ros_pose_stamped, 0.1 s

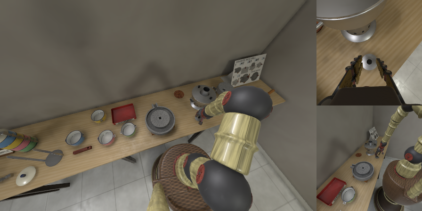R 424 -274 64, 32 -22 -92, -58 -81 0, 47. Head -9 57. Camera 45 178 943, 53 -8 -84, -15 -99 0
pose: {position: {x: 0.4243, y: -0.2738, z: 0.0640}, orientation: {x: 0.933, y: -0.300, z: 0.191, w: 0.059}}
gripper: {position: 0.0466}
head: {pan: -0.149, tilt: 1.001}

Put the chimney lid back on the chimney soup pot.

pose: {position: {x: 0.4236, y: -0.2736, z: 0.0471}, orientation: {x: 0.932, y: -0.300, z: 0.194, w: 0.061}}
gripper: {position: 0.0378}
